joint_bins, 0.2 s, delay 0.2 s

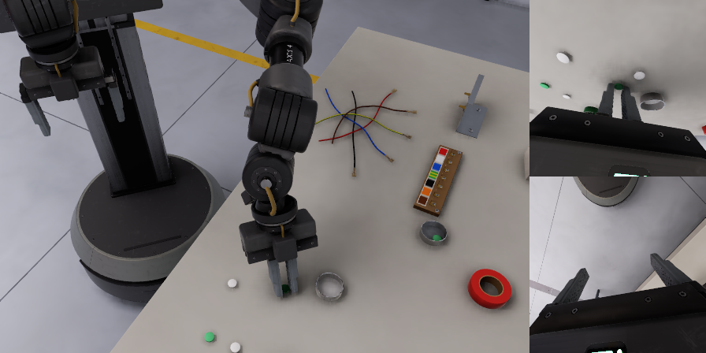R joints 118 1 -107 102 -67 24 -168, 457 -5 185, 0 0 -100, 0 100 0, 110. L joints 79 20 -82 48 -63 -21 110, 759 255 16, 42 0 -91, 0 100 0, 14. Torso joints 727. Camera 1111 126 716, -63 18 -75, 28 96 -1

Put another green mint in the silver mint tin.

128 128 128 128 128 128 128 255 135 134 132 135 117 128 131 24 128
